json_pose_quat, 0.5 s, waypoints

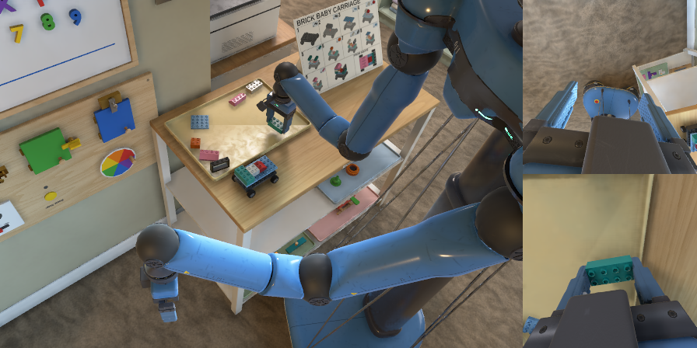R 254 -542 50, 0 0 -100, -64 77 0, 63. L 635 110 231, 0 0 -100, 0 -100 0, 94. Base. Camera 568 489 1155, -16 -59 -79, -98 15 8
{"right": {"position": [0.254, -0.542, 0.050], "rotation": [0.001, -0.339, 0.941, -0.001], "gripper": 0.063}, "left": {"position": [0.635, 0.110, 0.231], "rotation": [0.001, -1.000, 0.000, 0.000], "gripper": 0.094}, "base": [0.000, 0.000, 0.000]}

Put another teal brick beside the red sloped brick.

{"right": {"position": [0.297, -0.424, 0.090], "rotation": [0.001, -0.293, 0.956, 0.001], "gripper": 0.053}, "left": {"rotation": [0.000, -1.000, 0.000, 0.000]}}
